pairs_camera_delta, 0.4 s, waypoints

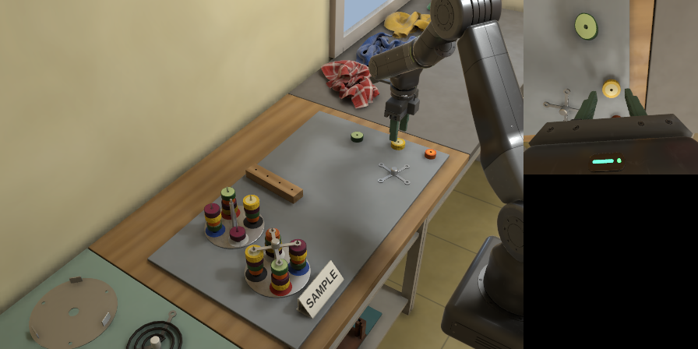R 388 -122 1568, 6 78 63, 60 -53 60, 51. Base. Camera 983, -6 -77 -63

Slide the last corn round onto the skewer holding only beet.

position x=+2 y=+9 z=+9 rotation rx=+0.3 ry=+0.1 rz=-0.1 | base forward=+0 left=+0 turn_left=+0.0
